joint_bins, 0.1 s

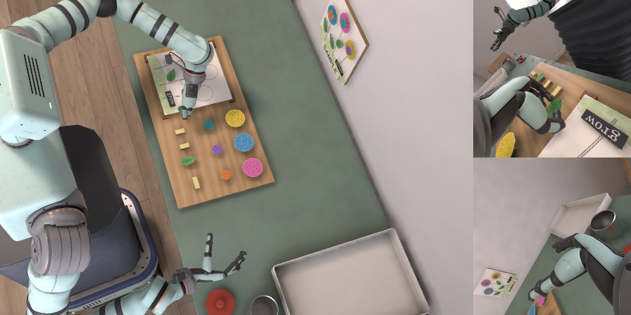R joints -27 25 16 137 56 -33 105, 371 -328 202, 73 68 5, 64 -67 -38, 81, tips 13 -10 103, 18 89 104, 3 90 105. L joints 64 47 -72 82 138 -80 -50, 432 128 57, -15 5 -99, 35 94 -1, 11, tips 14 -22 91, 15 -54 92, 5 -36 58. Torso joints 278. Base. Camera 181 -541 1465, 22 31 -92, 92 -39 9

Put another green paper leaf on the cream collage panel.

128 128 128 128 128 128 128 255 128 128 128 128 128 128 128 128 128 128 129 129 120 133 117 118 28 128 128 128 128 128 128 128 128 128 128 128 128 128
